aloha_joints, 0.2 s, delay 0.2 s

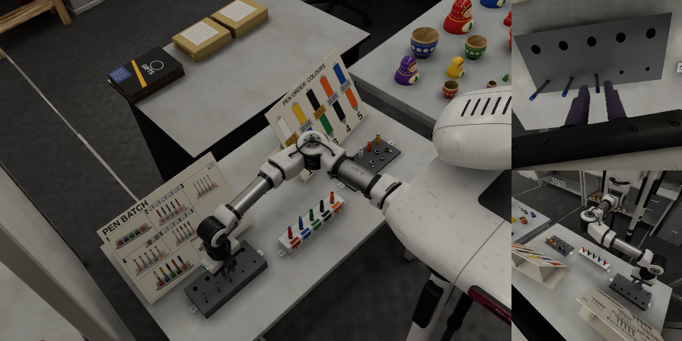R joints 2 94 -95 95 -87 85 -92, 617 384 106, 0 -1 -100, 9 -100 1, 23. Torso joints 658. Base. Camera -41 640 1362, 54 -35 -77, -66 -74 -13
[0.028, 1.636, -1.655, 1.656, -1.514, 1.487, -1.604, 0.21, 0.658, 0.000, 0.000, 0.000]

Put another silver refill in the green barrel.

[0.028, 1.636, -1.654, 1.657, -1.514, 1.487, -1.604, 0.00, 0.658, 0.000, 0.000, 0.000]
